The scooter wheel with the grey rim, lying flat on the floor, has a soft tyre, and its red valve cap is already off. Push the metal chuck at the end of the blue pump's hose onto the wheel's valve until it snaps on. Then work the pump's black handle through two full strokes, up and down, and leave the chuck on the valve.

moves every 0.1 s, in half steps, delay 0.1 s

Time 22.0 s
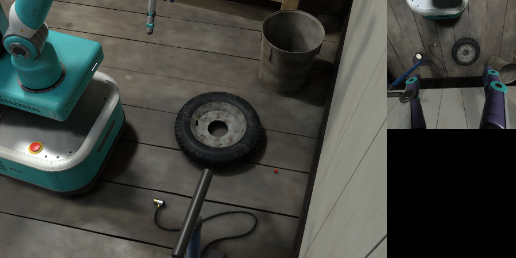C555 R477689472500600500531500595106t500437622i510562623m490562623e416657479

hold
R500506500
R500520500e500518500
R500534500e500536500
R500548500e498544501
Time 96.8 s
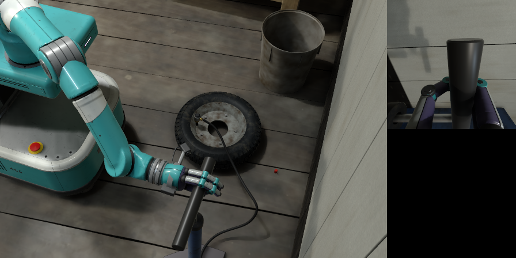C555 R512724367595502468502400501000t500507617i510506622m490506622e426684425

Rt500498501i500493498m500492498
R502534499t500493503i500497500m500496500
hold
hold
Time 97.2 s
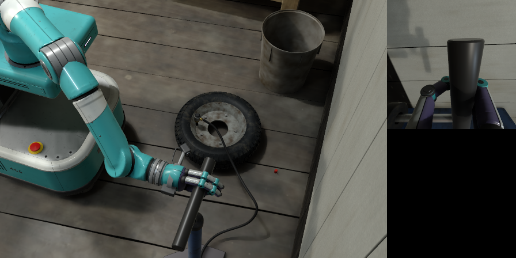C555 R512725367595502468502400501000t500504618i510509623m490509624e426684425

R500532500m500492498
Rt500505497i500488496m500486495
R502532499t500515491i500480491m500478490
R502532499t500520486i500475488m500474487
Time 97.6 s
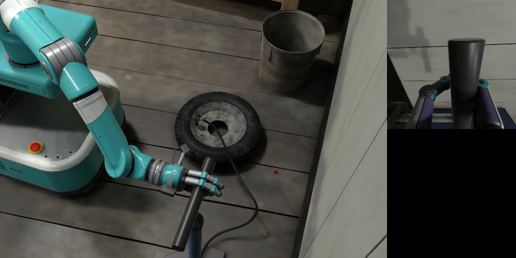C555 R512725367595502468502400501000t500502619i510509623m490509624e426685425

Rt500513492i500480491m500479491
R500532500t500505497i500487495m500486494
R500534500t500498501i500493498m500492498
Rt500493503i500497500m500496500
hold
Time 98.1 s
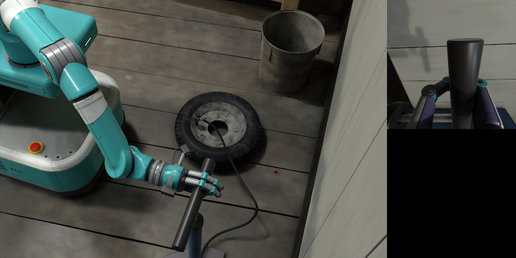C555 R512726367595502468502400501000t500505618i510507623m490507623e426685425

R502532499
R502532499i500494499
R500532500t500505497i500488496m500486495
R500532500t500515491i500480491m500478490
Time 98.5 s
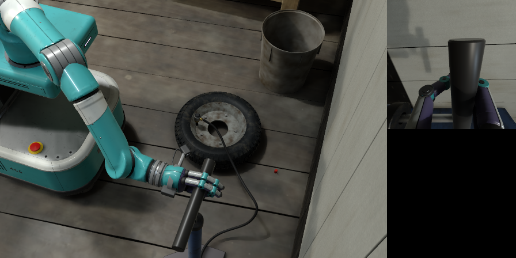C555 R512726367595502468502400501000t500500620i510510624m490510624e426686425

R502532499t500520486i500475488m500474487
Rt500513492i500480491m500479491
R500532500t500504497i500487495m500486495
R500534500t500498501i500493498m500492498
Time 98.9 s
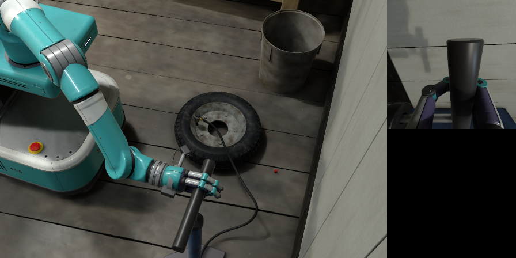C555 R512727367595502468502400501000t500507617i510506622m490506623e426686425

Rt500493503i500497500m500496500
Ri500497500
R500532500
Ri500494499
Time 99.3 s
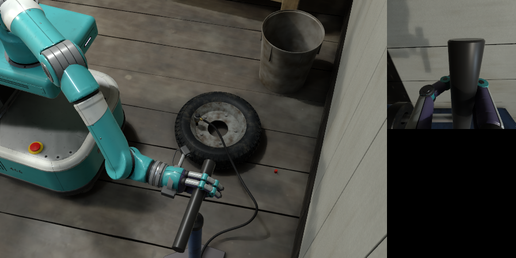C555 R512727367595502468502400501000t500502619i510510624m490510624e426686425

R502532499t500505497i500488496m500486495
Rt500515491i500479491m500478490
Rt500520487i500475488m500473487
R500532500t500513492i500480491m500479491
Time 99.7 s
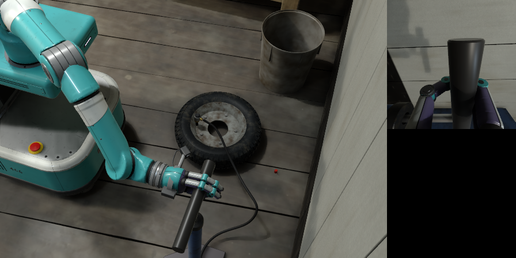C555 R512728367595502468502400501000t500506617i510507622m490507623e426687425

Rt500505498i500487495m500486495
Rt500497501i500493498m500492498
Rt500493503i500497500m500496500
hold
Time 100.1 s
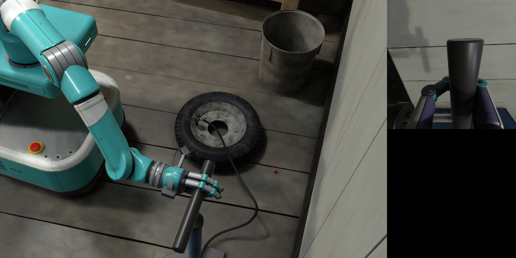C555 R512728367595502468502400501000t500505618i510507623m490507623e426687425

hold
hold
R502530499t500502499i500490497m500488496
Rt500512493i500483493m500481492
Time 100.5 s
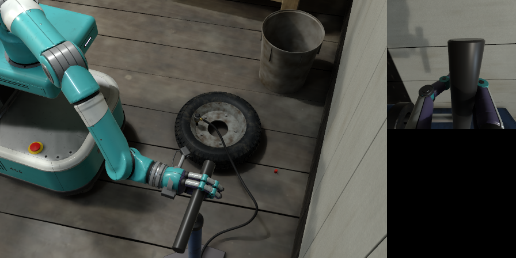C555 R512728367595502468502400501000t500500620i510510624m490510625e426687425

R500532500t500520486i500476488m500474487
Rt500516489i500478490m500477489
R500534500t500507496i500485494m500484494
Rt500499500i500491498m500490497
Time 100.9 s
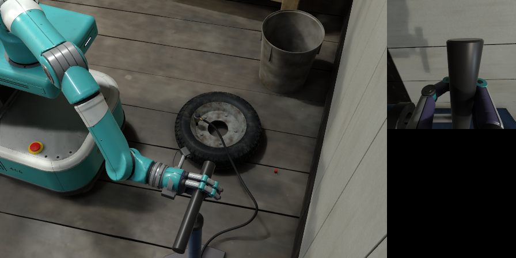C555 R512729367595502468502400501000t500507617i510506622m490506622e426688425

R500534500t500494503i500497500m500495500
R500534500t500494503i500497500m500495500
R500534500t500495502m500495499
Rm500493498
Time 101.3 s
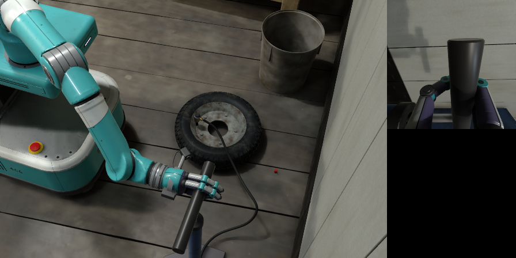C555 R512729367595502468502400501000t500502619i510509624m490510625e426688425

R502532499t500502499i500490497m500488496
R502532499t500513493i500481492m500480491
R501532502t500520486i500475487m500474487
Rt500516489i500478489m500477489
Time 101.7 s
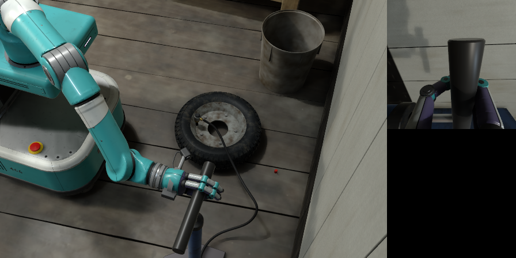C555 R512730367595502468502400501000t500505618i510508623m490507623e426688425

R502532499t500507496i500485494m500484494
R500534500t500499500i500491498m500490497
Rt500493503i500496501m500495500
Ri500496500m500495500
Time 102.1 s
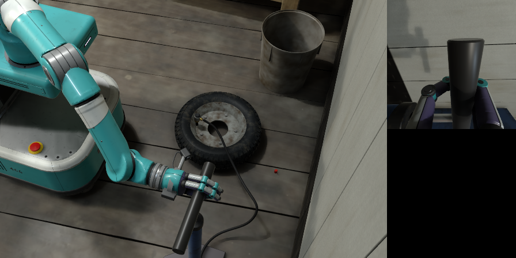C555 R512730367595502468502400501000t500505618i510508623m490507623e426689425

hold
R500532500t500497502
Rt500502499i500490497m500488496
R502532499t500513493i500482492m500480491
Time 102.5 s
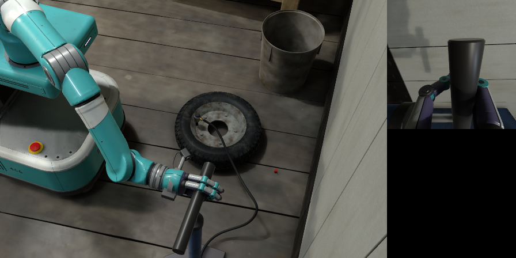C555 R512730367595502468502400501000t500500620i510510624m490510625e426689425

Rt500520486i500475487m500474486
R501532502t500515490i500478490m500477489
Rt500506496i500485495m500484494
Rt500499500i500491498m500490498
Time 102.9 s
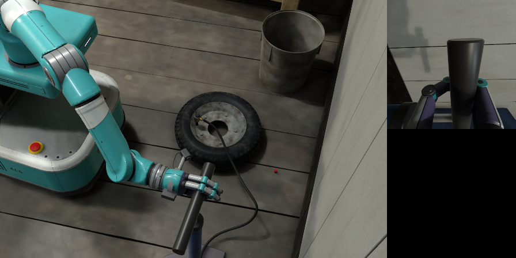C555 R512730367595502468502400501000t500507617i510506622m490506622e427689425

R500532500t500493503i500496500m500495500
Ri500496500m500495500
R500532500m500494499
Rt500497502
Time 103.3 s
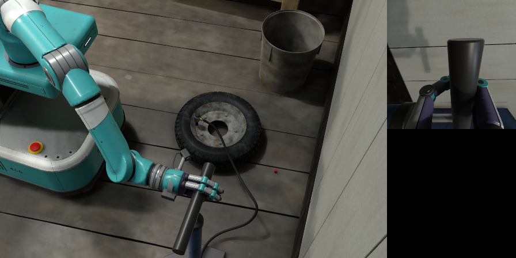C555 R512731367595502468502400501000t500502619i510509624m490509624e427689425

Rt500503499i500489496m500488496
R500532500t500513493i500481492m500480492
Rt500520486i500475487m500474487
Rt500515490i500478490m500477489
